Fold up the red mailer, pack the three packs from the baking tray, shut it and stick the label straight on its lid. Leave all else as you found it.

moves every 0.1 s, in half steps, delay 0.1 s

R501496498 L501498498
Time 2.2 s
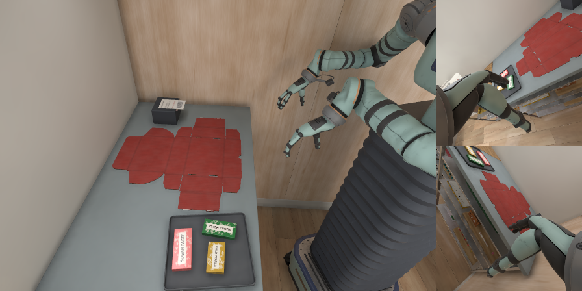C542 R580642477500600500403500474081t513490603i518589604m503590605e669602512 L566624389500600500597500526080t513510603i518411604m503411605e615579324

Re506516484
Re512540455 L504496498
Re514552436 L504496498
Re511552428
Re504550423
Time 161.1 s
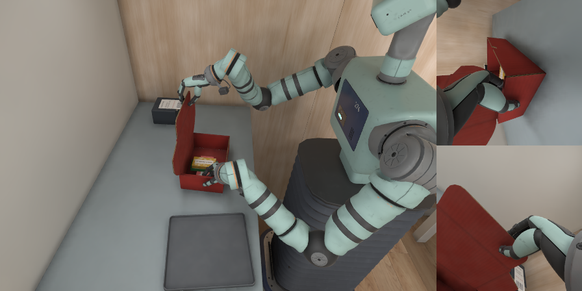C542 R477615435469595504406468511007t513528604i518549605m503546605e547632472 L494668395439579502497500400007t513472605i518452606m504452606e573659332

Rt500504500i500495500 Lt502482493i499511495m500509497
Rt500499500i500495500m500500499 Lt503471487i499517491m500512495
Rt501505498i500497499m500497498 Lt504469484i498519490m501512494
Rt502517493i499491495m501493496
Rt503527487i498486492m501490495 L503496500
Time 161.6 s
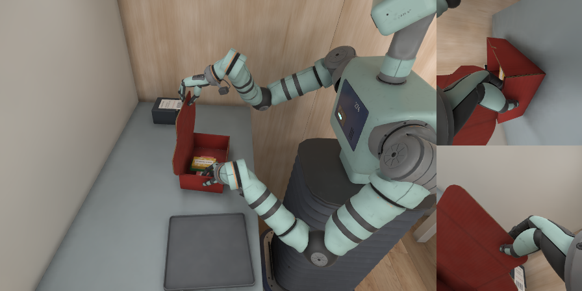C542 R477615435469595504406468511001t513530605i518544606m503544605e547632472 L494668395439579502497500400004t512470604i516455605m503453606e573659332

Rt504529485i498484491m501489494 Lt504470485m500512494
hold
Rt503527486m501488494
hold
hold
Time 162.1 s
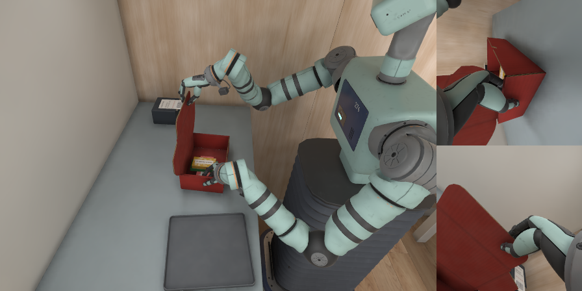C542 R477615435469595504406469511000t513533604i518543604m502543605e547632472 L494668395439579502497500400003t513470604i519455605m504453606e573659332

hold
L503502500
R502496501500500503500 L503504500
R504498501504500524500 L503504500
R507502501506502546500
R510506501506500555500
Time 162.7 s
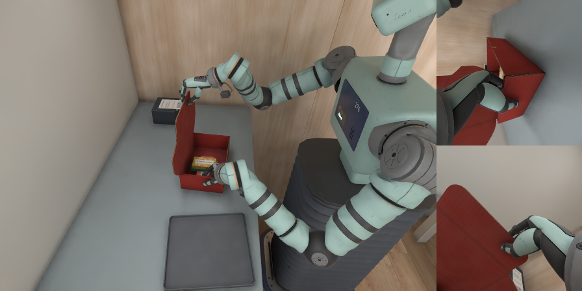C542 R477615435457590506410457511000t512533604i518543604m501543606e549633475 L494668395438579502497500400003t513470604i519455605m504453605e573659332

R513510500507500558500e538518570
R516514500507500558500
R518520500508498556500m503488492
R521528500508498556500
R521536500507500558500e538522532 Lt506470484i497519490
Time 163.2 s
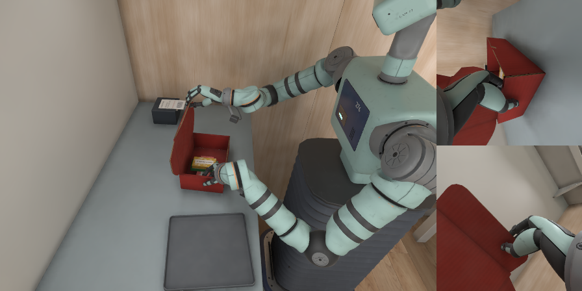C542 R480617435418556510444417507000t512534603i518544605m503544606e559639490 L494668395438579502497500400003t512470604i519455605m504453605e573659332

R520542498507500558500t503524487i498482490e532520521
R517546498506500555500e528522507
R511556499508500553500t503522489i498480490m499484491e522524492
R506556499507498545500
R508522499501498506500
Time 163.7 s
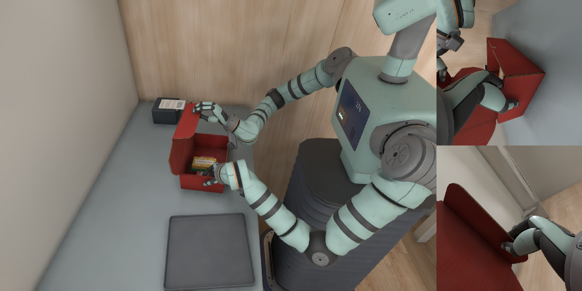C542 R485626434401507513493400501000t513535603i517544605m505544605e567645494 L494668395438579502497500400003t513470604i518455605m504453605e573659332

R511482499494500464500t502519491i499487494m500489495
R508466499493500450500t501508497i500497499m500497499e499494510
R503466500494500451500t500501499i500502500m500502500e489490501
R496468499496500455500t499501499i498503500m499503500e482490490
R493470499495500462500t499502499i499501500m500501500e479492485
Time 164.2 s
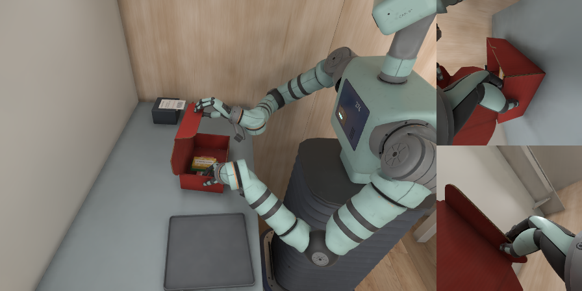C542 R486622434408537511463407505000t514532604i518544605m505545605e567645494 L494668395438579502497500400003t513470604i518455605m504453605e573659332

R496480499497500479500t500501499i499501500m500501500e486494488
Rt500498500i500504500m500504500e495498496
Rt500490500i500511500m500513500
R503498500500500500500t500487501i500515500m499514500
Rt500490501i500510501m498509500
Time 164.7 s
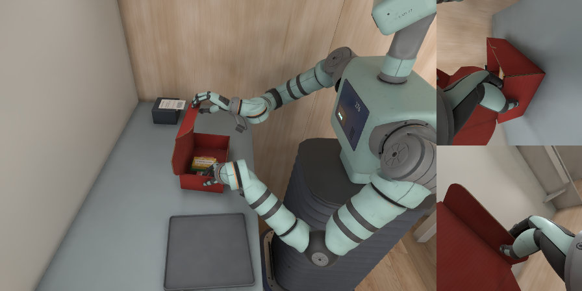C542 R485620434414549510451413506013t513527604i518552605m505553605e564644492 L494668395438579502497500400003t513470604i518455605m504453605e573659332

Ri500504501
Rm499500500
hold
hold
R504492501500500497500t500498500i500502500m500502500 Lt505477490i498515493m500509496
R525468505498498477500t500497500i500503500m500503500 Lt502492498i499505498m500503499
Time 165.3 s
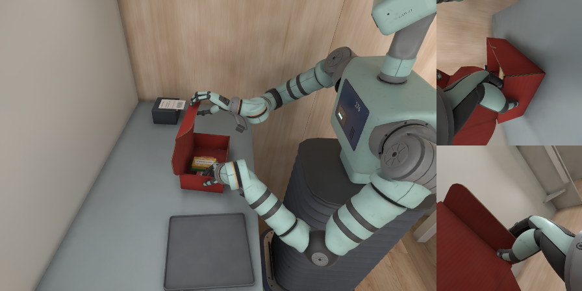C542 R485620434414550510451413506027t513520605i517559606m504559605e564644492 L494668395438579502497500400003t513470604i518455605m504453605e573659332

R545448509496494458500t500498500i500502500m500502500 L501500498t500501500i499499500m500499500
R550460521498488446500t500494500i500506500m500506500e487504471
R543480536499482442500t500493500i500507500m500507500e490502478 L501498498t500501500i500498500m500498500
R537496546502478442500e491500480 Lt500502500i500498500m500498500
R534504549504474446500t500499500i500500499m500500499 L503492500i500498500m500498500
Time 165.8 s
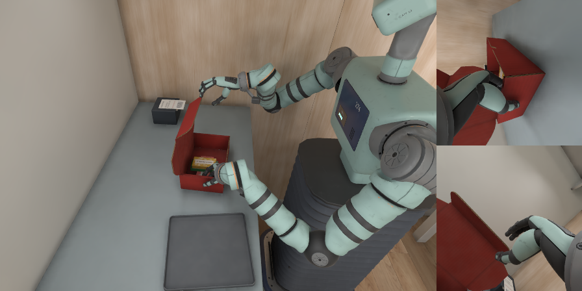C542 R497613440442582501418442500041t513513605i518566606m503566606e562645487 L494668395439579502497500400008t512473605i519452605m503451606e573659332

R525512552509464461500t500496500i500504500m500504500 L508470499t500507499i500490499m501491499
R515522554516454477500t500492500i500508500m500508500 L515448497t500511500i499486500m500487500
R508530556520446491500m500508500e541502563 L515442497502502504500t500509500m500489500
R504534558524442499500e547510550 L510448498504506508500t500501500i499498500m500499500
R501534555525440505500e545510540 L501456496508512512500t500503500i500497500m500497500
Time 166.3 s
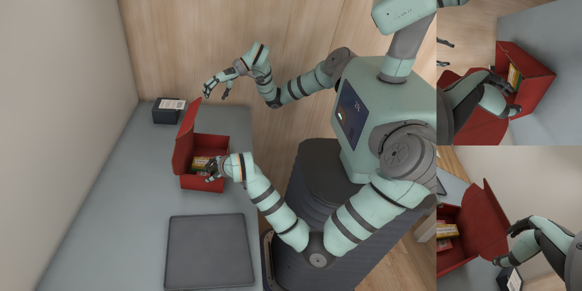C542 R502620455465594497416467457057t512505605i518574606m503574605e567644495 L497658394437578503496501400031t512483604i518439605m504439606e571658330

R499534548524442509500t500497500i500503500m500503500e537508528 L491464492510514516500t500508500i500493500m500492500
R496534530524446518500t500496500i500503500m500503500e530518504 L486470488513516519500t500514500i500486500m500486500
R493534512525452529500t500497500m500503500 L485470490515518520500t500515500i500485500m500485500
R490532497525456539500 L486470491513518522500i500489500
R487530487525458545500 L488472490512518520500e501500493
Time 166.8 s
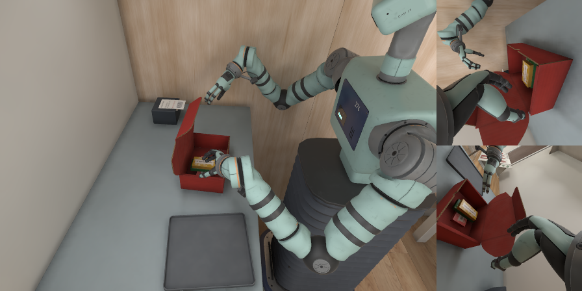C542 R499630464450586497455471416064t512501605i518578606m503578605e577649500 L493649393427565521480510402057t512495605i518425606m504425606e570656326

R486532486524460546500 L483472489512516517500
R486532488523460548500e523532457 L479470485511512515500
R485532490523460548500 L471468478507508511500
R486530488522462545500 L466470475
R492516494515476528500 L479482482
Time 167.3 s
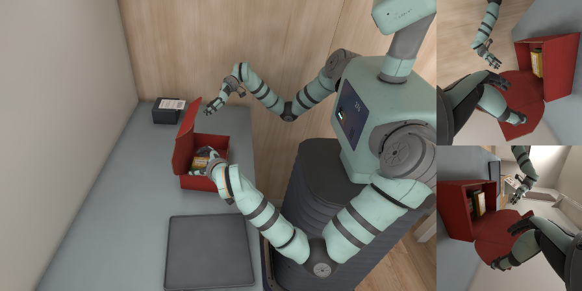C542 R494638460420559487502481402065t512500605i518578606m503578605e584658490 L487641389423553535467514407064t512499604i518422606m504422606e568654323

R500504497 L495492493
R503498500
hold
hold
hold
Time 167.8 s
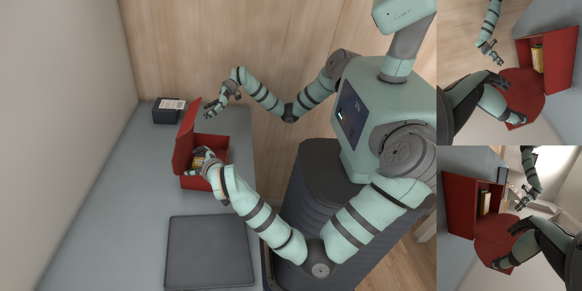C542 R493640460416553484510486402065t512500605i518578606m503578605e585659488 L485639388423553535467514407064t512499604i518422606m504422606e565652322

hold
R501498498
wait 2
R480494502494494498500i500501500 L480494499505508497500
R461490506491486495500t500505500i500498500m500498500 L457492498509514492500t500499500i500502500m500501500
R456490513487482497500t500501500i500499500 L451492496511520493500t501495500
R462494515484478500500t500504500i500498500e454472506 L457494495514522496500t500499500i500501500
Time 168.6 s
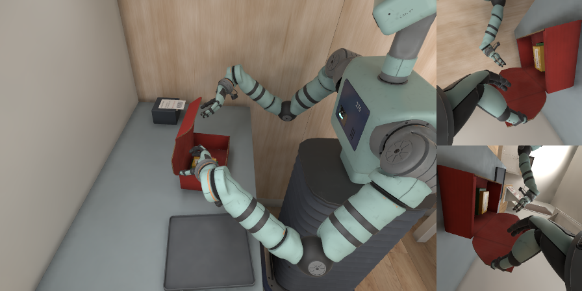C542 R489639460418554478515482403064t513501605i518578606m503578605e580656490 L480639388426554541463518409064t512499604i518422605m504422606e561649323

R468492510484478500500t500499500i500500499 L467492496515522497500
R476492501486482501500t500500499i500499500m500499500 L476492504514520499500t500501500i500501500m500502500
R481492482492490504500t500499500 L486492523508510499500
R487496466t500502500i500496500m500497500 L496496539t500497500i500502500m500502500
R501498474504504498500t500505500i500495500m500495500 L508500525497496500500t500495500i500504500m500505500
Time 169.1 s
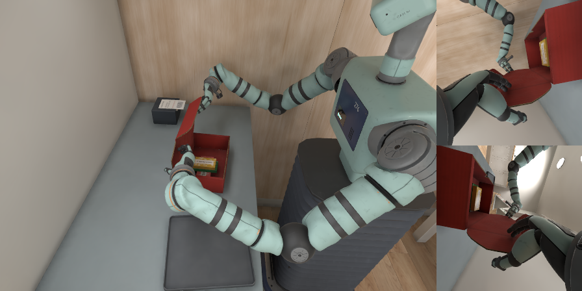C542 R480638460424549457531470410061t513503604i518576605m503576605e570649490 L471638390437550560448530420061t512497604i518424605m504424606e552642327

R516500493507510498500t500502500m500495500 L517500501493490502500t500498500i500504500
R523500501508512499500t500501500i500495500m500495500 L522500492493488502500t501499501i500504500m500505500
R523500501508512499500i500493500m500493500 L522500490493488502500i500506500m500507500
R519500503506510499500i500489500m500489500 L518500491493490502500t501500500i500511500m500512500
R516500500506508499500i500489500m500488500 L515500494494492501500t500501500i500512500m500512500
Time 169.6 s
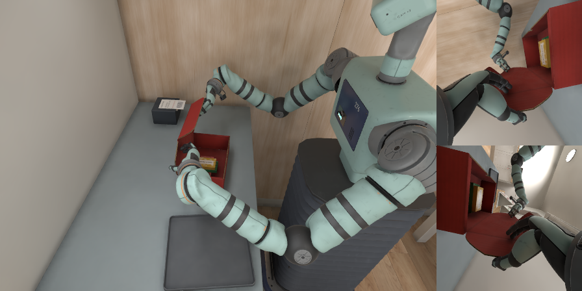C542 R483639457422552466524475406053t512503604i517568605m504570605e573652489 L475639392432552552454525415054t512497605i518430605m504430606e555646326

R516500500506508499500t501506501i500499500m500501500 L514500496496494499500t500502500i500505500m500503500
R516498500504506501500t501512500i500500499m500503499 L514500496494494501500i500506500m500497499
R514500499503506500500t501517499i500499499m500503499 L514500499494492501500i500506500
R511500496504508498500 L516498500494492501500t501501500
R511498493506508499500t501514498i500493499m500493499 L513498500496494502500t501501500i500506500
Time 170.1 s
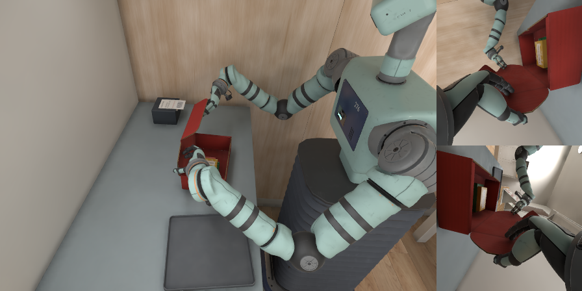C542 R486640458420554474517480404041t512510604i517561605m504566605e578655489 L478640390428554544461520410048t512500605i518442606m504436605e559648324

R509498492506508499500t501512498i500493499m500492499 L510498503496494502500t501500500i500506500
R509498492506508499500i500494499m500492499 L510498506496492499500i500506500
R509498489506508499500t501511498i500495499m500493499 L512500507494490501500t501498500i500506499
R508498484511516499500m500494500e502508478 L513500513489484501500i500506499e505508512
R508498478518524497500t501509499i500497500m500494500e500510472 L515496520483478502500i500506500e502508520
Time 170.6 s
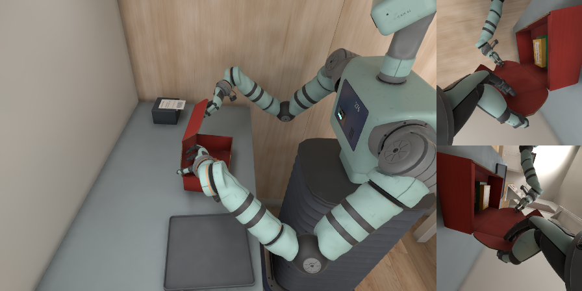C542 R488640457418555483510485402024t513520603i517553603m504560604e580657488 L480640391425556535467515407049t512505604i518451606m504435605e561649323

R509496474518528497500t501509499i500497500m500496500 L515494523480474502500e499506526
R506494474518526497500t500508499i500497500m500497500 L514494524482474503500i500504500e496506530
R503494474511518499500t500507499i500496500m500496500 L511494527489482504500t500493501i500501498m500501500
R500496472t500508498i500496499m500496499 L508496530t500487502i499504498m500503500
R499496470t500509498i500496499m500496499 L507494529t500482501i499505496m500504499
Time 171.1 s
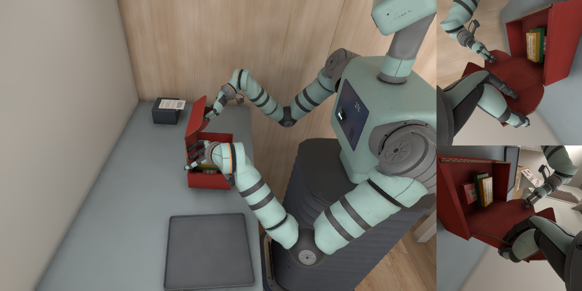C542 R489640451419558509488499401013t513525603i517548603m504553604e580659481 L483640396419557510488500401045t514504604i518458605m504435605e561651329

R497496472t500509498i500496500m500497500e491496498 L505496528
R500496482t500507498i500498500 L503496518t499485500i500503498m500503499
Rt500509498i500496499m500498500 Lt499488500i500502500m500504500
Rt500502500i500499500m500498500 Lt500491499i500504501m500506500
Rt500501500i500499500m500498500 Lt500494499i500505500m500508500
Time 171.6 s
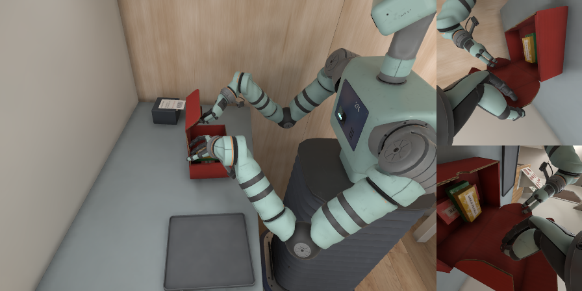C542 R489640446419557510487500401001t514533602i517543603m504549604e579659479 L483640401419557510488500401025t513489605i517463602m504439604e560651333

Rt499496503i500502503m500499502 Lt500497499i500502500
Rt499498502i500501502m500498501 Lt500497499m500506500
Ri500499501m500497501 Lt500496499m500505500
Rt500503501i500496500m500495500 Lt500496500
Ri500497500 Li501495502m500503500
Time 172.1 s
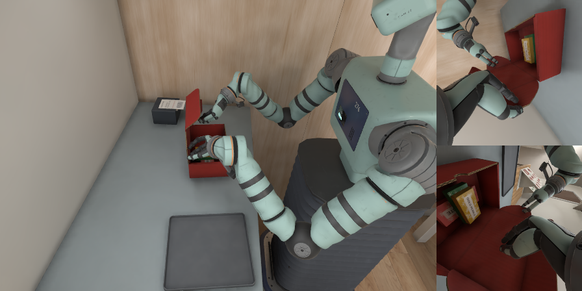C542 R489640446419557510488500401002t513530604i518545605m504546605e579659479 L483640401419557510488500401013t513484604i517468602m504448604e560651333

Rt500504500 Lt500496500m500503500
Rt500504500 Lt500495500i500496502m500504500
Rt501506498i500495498m500498499 Lt500494499i500498501m500504500
Rt501511496i499492497m500496498 Li500501500
R506496502t501509496i499494497m500497498 L507496498i500501500m500501500
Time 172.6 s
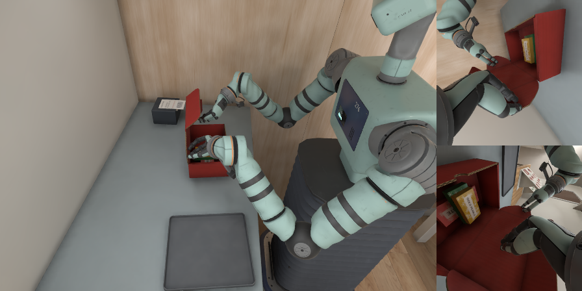C542 R489640446419557510488500401000t513534605i518542605m504542605e579659479 L483640401419557510488500401007t513479604i517465603m504453604e560651333

R514496509t501501498i500504500m500505500 L513496497t500498500i501493502m500497500
R518496515t501490500i501514501m500514502 L518498497t499500501i501483503m500492501
R521498518501500498500t501486500i501518501m500518502 L519498495i501479503m500491501
R521498518m500512500 L518496494t499499501i500486502m500494501
R520498517i500509499m500506499 L515496497501500498500t500505500i500486500m500492500
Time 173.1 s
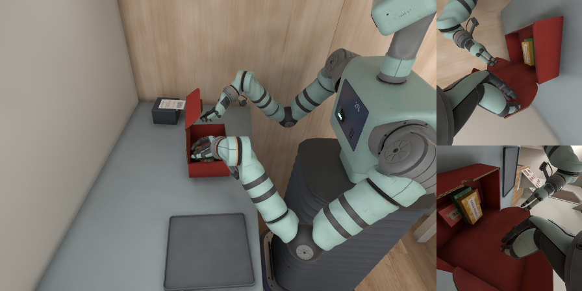C542 R492640449419558510488500401011t512528604i518550606m504552606e581659482 L486640400419557510488500401013t513477604i518454605m504448605e561652332

R517498517500498500500t500499500i500501499m500500499 L513498500504500498500t500510500i500486500m500488500
R512498520500496500500t500496501i500505500m500504500 L509498502506502499500t500516500i500483499m500486500
R508496525500494500500t500490500i500510500m500510500 L507496504507502501500t500518500i500482499m500484500
R504498527500490500500t500485500i500515500m500515500e503494521 L507494504507500501500t500515500i500486500m500486500
R501498527500488500500t500485500i500514500m500515500e500492521 L507494504508500499500
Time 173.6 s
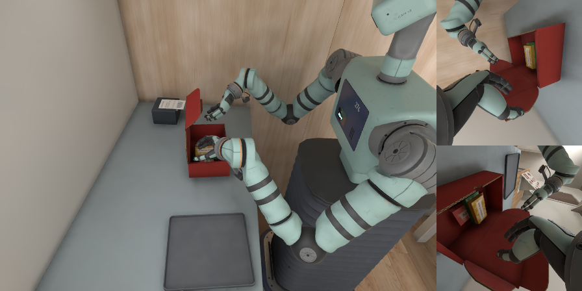C542 R496640455419558508491500400031t512518605i518561605m504561605e585659487 L489640401419557513487504401047t513491605i518430605m504431605e564654331

R501496527500488500500e498490524 L506496502508500499500
R500496528500488500500 L506496502507500501500
R498498527500488500500 L507496504507500501500
R500496528500490500500 L507496504507500501500
R501496527500488500500 L507496504507502501500
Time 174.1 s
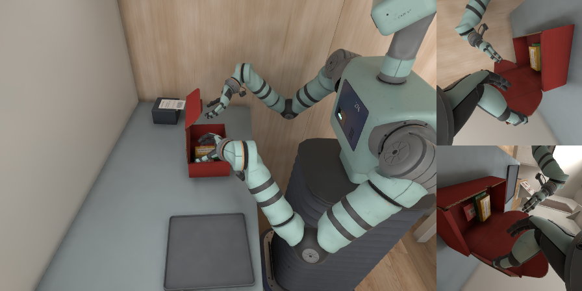C542 R495640462419558498502500400060t512503605i518575605m504576605e585656494 L490639402419556517487511401065t513500605i518422606m504422605e566655332

R500496521500490500500 L506496502506502499500
hold
R502496501
hold
hold
hold
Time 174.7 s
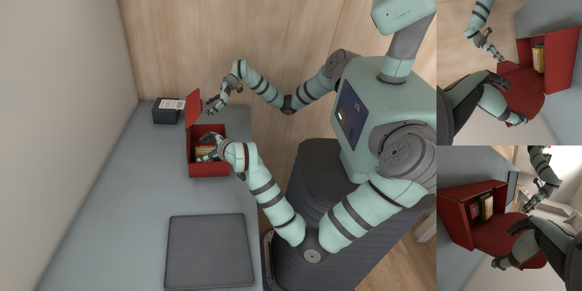C542 R495640467419558493508500400060t512503605i518575605m504576605e585654498 L491639403419556520487515402065t513500605i518422606m504422605e567656332

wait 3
R489498501500500503500t500505500i500495500m500495500 L487498497505508507500t500499500i500499500
R475500502501500506500t500510500i500490500m500489500 L470500493511516512500t500494501i500502500m500502500
R469502503499500507500t500503500i499498500m500499500 L466498487514522509500t500498500i500501500m500501500e487484478
R469500503499502507500t501509500i499495500m500498500 L472496484513524506500t500497500
R473498504501502506500t500502500i500497500m500497500 L474492484515522504500t500492500i500504500m500503500
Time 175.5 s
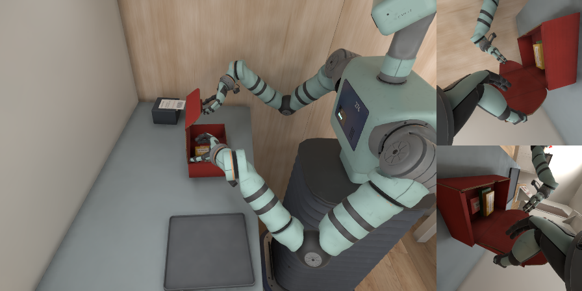C542 R490640467417555493509500400047t512509605i518568606m504569605e582654496 L486639402419550531475520405061t513497605i518423606m504423605e565654328

R477498502t500508500i500490500m500489500 L477492484514520502500t500501500i500499500m500501500
R480496499500500503500t500510500i500489500m500488500e482498485 L488492490510514501500i500500499
R483496496t500502500i500498500m500499500 Lm500499500
R487496494t501510498i500494498m500498499
R490494494t500502500i500497500m500496500
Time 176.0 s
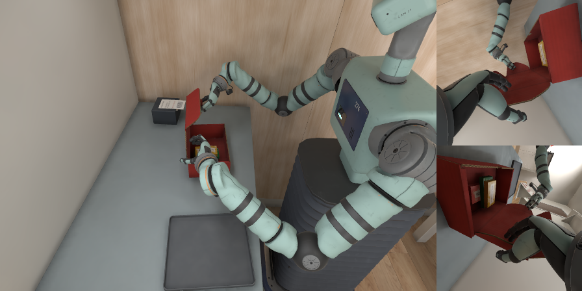C542 R483641468415553493508500400029t513518605i518559606m504560605e578653493 L481638400424545548461529412060t513497605i518423605m504424605e562651325

R493496496t500504500m500495500
Rm500496501
Rt500506499i500496499m500499499
Rt500501500i500497500m500498500
Rt500504500i500495500m500495500
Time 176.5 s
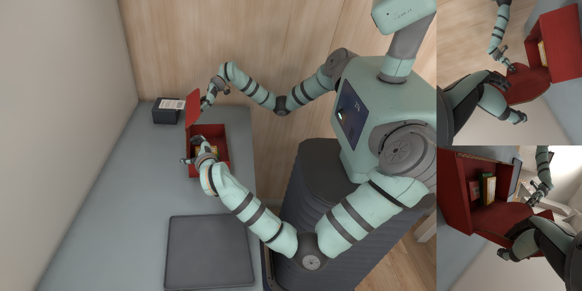C542 R481640467415553493508500400021t513523604i518556605m504557605e576652492 L481638400424545548462528412061t513497605i518423605m504424605e562651325

Ri500496500m500496500
Rt500504500i500495500m500495500
Rt500504500i500495500m500495500
Rt500504500i500495500m500495500
Rt500504500i500494500m500495500
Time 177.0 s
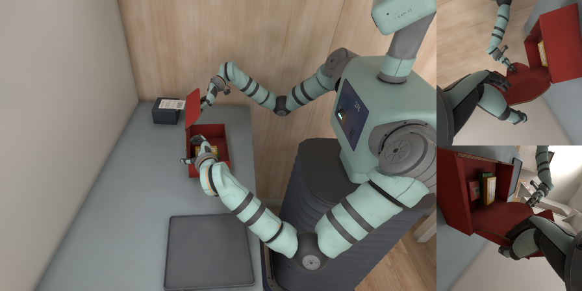C542 R481640467415553493508500400010t513527604i518549605m504551605e576652492 L481638400424545548462528412061t513497605i518423605m504424605e562651325

Rt500504500i500494500m500495500
Rt499504500m500495500
Rt500503499i500497499m500499499
Rt501510496i499493496m500497497
Rt502517492i499489494m500495496
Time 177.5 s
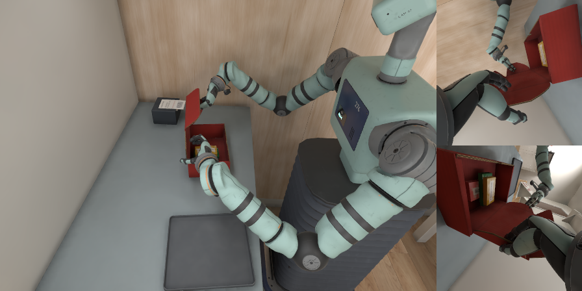C542 R481640467415553493508500400002t513531605i518544606m504546606e576652492 L481638400424545548462528412061t513497605i518423605m504424605e562651325

R503496500t502518492i499488494m500494497
Rt502517493
hold
hold
L502498501t500499500i500501501m500501500
L498498512t500498500i500504501
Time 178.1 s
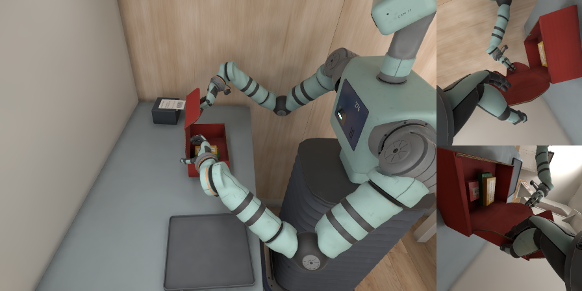C542 R481640467415553493508500400000t513533604i519543605m503546605e576652492 L481638400424545548462528412061t513497605i518423605m504424605e562651325

L495496525t500500499i500501501
L493496530t500499500i500502500
L494496529t500494500i500505500m500503500
L506498515496494499500t500496500i500503500m500505500
L518500500493490499500t500499500i500503500
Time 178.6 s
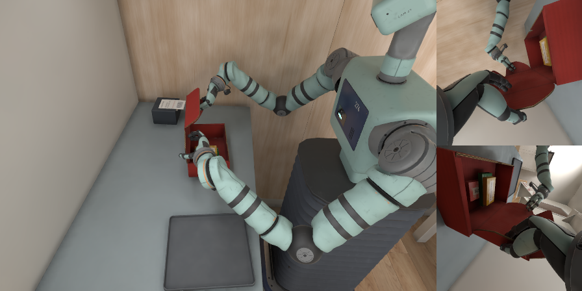C542 R481640467415553493508500400000t513533604i519543605m503546605e576652492 L479638406424545548461528412057t513496605i518427606m504425605e559650330

L524502494493488499500t500502500i500504500m500505500
L522502492494490501500t500495500i500502500m500501500
L514498496497494500500t501487499i500506499m500502499
Lt501480498i500509499m500504499
Lt501482498i500509499
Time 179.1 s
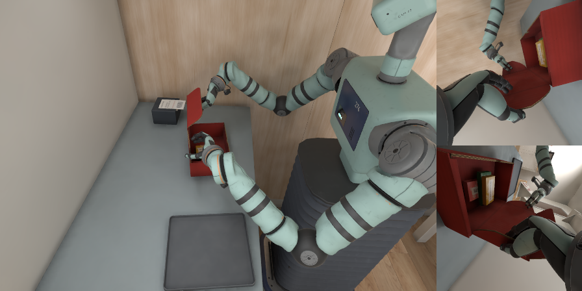C542 R481640467415553493508500400000t513533604i519543605m503545605e576652492 L483639405421547538470524408047t513491605i518432606m504430605e563652329

L503498500t500505500i500497500m500501500
Lt499511501
Lt499514501m499499501
R504496498 Lt500507500
Lt500501500
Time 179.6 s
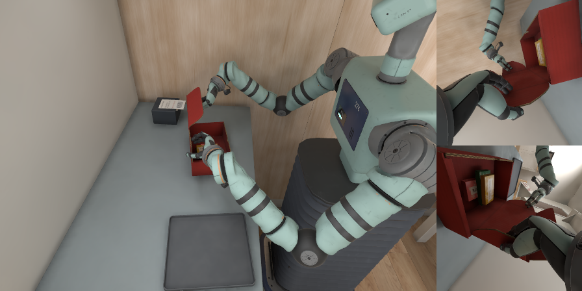C542 R481640467415553493508500400000t514533604i519543605m503545604e576652492 L483639405421548538470524408044t512489604i518433605m504433605e563652329

Lt500498500
R503496497
hold
Lt500499500
L501496496503504500500t500495500i500504500m500505499
L501496490513512497500t501493499m501503499
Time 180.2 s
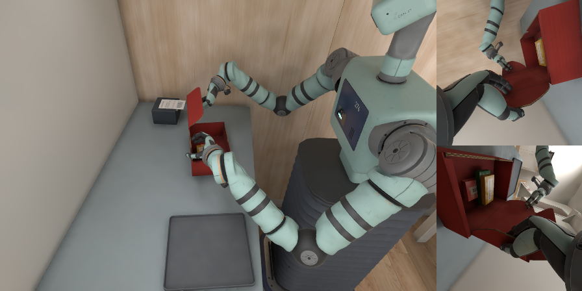C542 R481640467415553493508500400000t514533604i519543605m503545604e576652492 L483639405421548539469524408045t512490604i518432605m503432606e563652329

L500496487518518497500t500498500i500502500
L501496490518520497500t500496500i500504500m500505500
L499498494516522500500t500497500i500504500
R503496500 L501500496514522502500t500496500i500504500
L505500497510514501500t500492500i500508500m500499500
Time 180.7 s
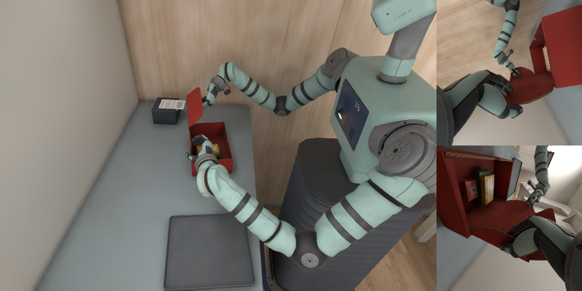C542 R481640467415553493508500400000t514533604i519543605m503545604e576652492 L483639404431542559454537419032t513483604i518439605m503438605e562651327

Ri498487494 L513500500500500500500t500490500i500511500
L517500504493488499500t500495500i500505500m500501500
L522498505490484499500t501496499i500500499m500504500
Ri502489495 L522498508489484501500t501493497i500501498m500506499
L519500511486480498500t502488495i499505497m500506498
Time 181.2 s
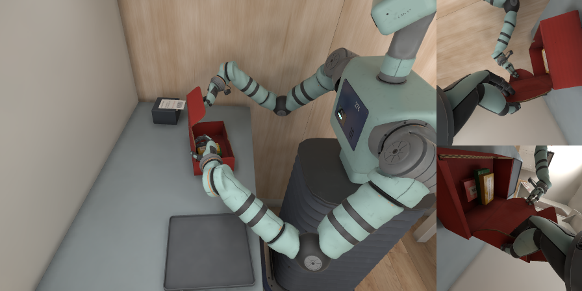C542 R481640467415553493508500400000t512533604i514543605m503545604e576652492 L487640404428544554458535416020t513476604i518446605m503440605e564652326

L517498514486478498500t501495498i500501499m500503499
L516496516486478498500t500498500i500501500m500505499
L516496516486478498500i500500501
Ri500487494 L513496516484476497500t500495499i500502500
L510496516484476497500t501490497i500504499m500504499
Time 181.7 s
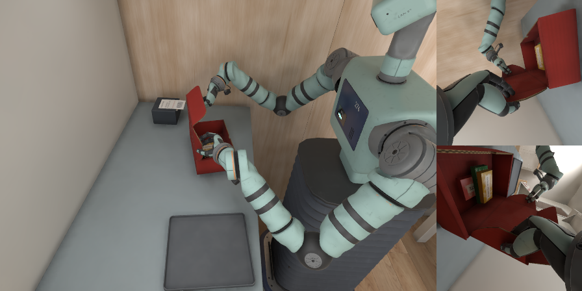C542 R481640467415553493508500400000t513533604i516543605m503544604e576652492 L490640408420551532477523405015t513474603i517449604m503443604e566654328

L509496518484476497500t501487496i500504499
Rm500498499 L509496518484476497500t501487496i500505499m500504499e492502538
L509496518484476497500t500489496i500504499m500505499e484494528
L506496518484476500500e478488526
L504496517484476500500t500489497i500505499m500507499e477486528
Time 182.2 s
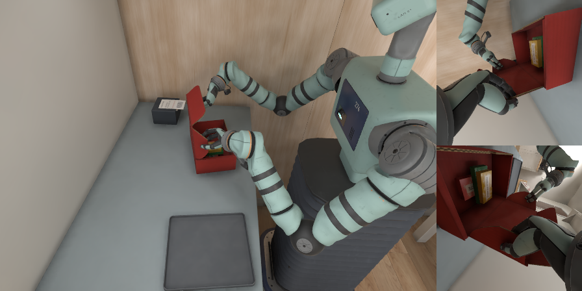C542 R481640467415553493508500400000t514533604i517543605m503544604e576652493 L492640411417555505500509400004t514467601i518454602m503446604e565656337

L505496512488482498500i499506498e481488523
L505496507494492498500t500489496
Lt501487495i499507497m501506498
L501496498i500508497
hold
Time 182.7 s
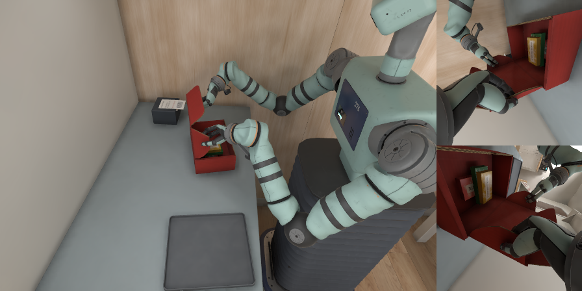C542 R481640467415553493508500400000t514533604i517543605m503544604e576652493 L492640413417556493510502401001t513467602i517455603m504450604e562654342

R503496487500504500500t501519491i499484492m501497498 L496496489500504500500t500491497i500505498m500503499
R503496471500510500500t501520490 L485498472500510500500
R502498460500514500500i499483492 L476498457500514500500t500489496i500506498m500503499
R503498456502514501500t501520491 L473498451500514500500t501486495i500508497m500504499
R504496454502514501500e501516459 L472498453500514500500t501488496i500507498
